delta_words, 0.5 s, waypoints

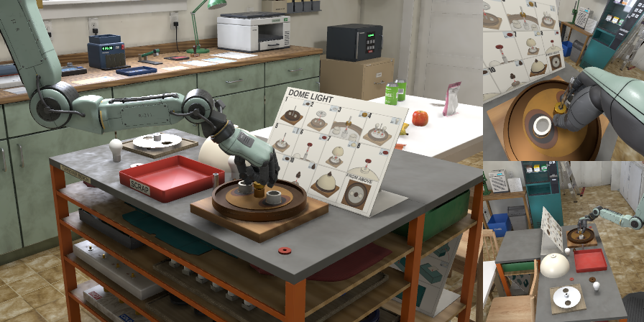R 41 514 1389, 11 94 33, 94 1 -33, 23, tips 20 27 148, 20 85 150, 8 53 89, -13 48 79. Base. Camera 606, 0 31 95, 100 1 0

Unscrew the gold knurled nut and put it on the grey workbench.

R left 2 down 1 away 1 cw 34 open 1t500499500i500500500m500500500r500500500 B500500500
